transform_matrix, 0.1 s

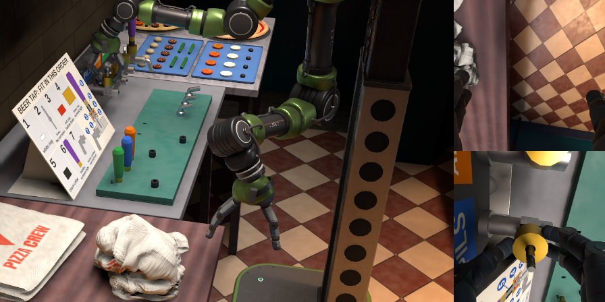R 699 -173 133, -3 0 -100, -97 -22 3, 29, tips 0 -24 145, 12 21 146, -12 22 147. L 183 516 102, 10 17 -98, -100 -1 -10, 126, tips 0 75 145, 12 -74 147, -12 -74 147. Base. Camera 107 1697 994, 9 -86 -50, -99 -14 6
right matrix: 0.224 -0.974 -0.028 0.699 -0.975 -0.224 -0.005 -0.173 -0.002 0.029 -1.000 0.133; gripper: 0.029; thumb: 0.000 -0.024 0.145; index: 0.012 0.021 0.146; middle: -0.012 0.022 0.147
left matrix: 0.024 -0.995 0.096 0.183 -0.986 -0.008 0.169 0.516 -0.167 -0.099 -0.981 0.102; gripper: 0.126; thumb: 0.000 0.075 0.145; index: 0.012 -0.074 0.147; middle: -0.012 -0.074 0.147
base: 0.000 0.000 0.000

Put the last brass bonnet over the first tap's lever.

right matrix: 0.233 -0.972 -0.029 0.698 -0.973 -0.232 -0.005 -0.173 -0.002 0.030 -1.000 0.131; gripper: 0.031; thumb: 0.000 -0.026 0.145; index: 0.012 0.023 0.146; middle: -0.012 0.024 0.147
left matrix: 0.024 -0.995 0.095 0.183 -0.986 -0.008 0.169 0.516 -0.168 -0.098 -0.981 0.102
